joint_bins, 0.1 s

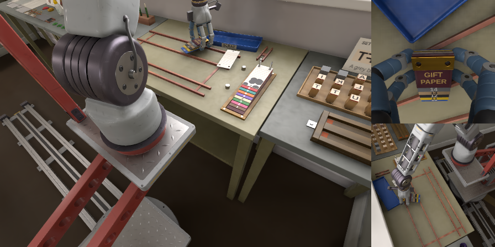R joints -14 35 112 0 33 131, 796 127 813, -1 0 -100, -44 -90 0, 52, tips 19 -34 146, 18 34 146, -18 34 146, -18 -33 146. Torso joints 354. Base. Camera 174 -321 1225, 43 44 -78, 60 -79 -11

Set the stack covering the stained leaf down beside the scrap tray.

128 128 128 128 128 128 74 128 128 128 128 128 128 128 128 128 128 128 128 128 128 128 128
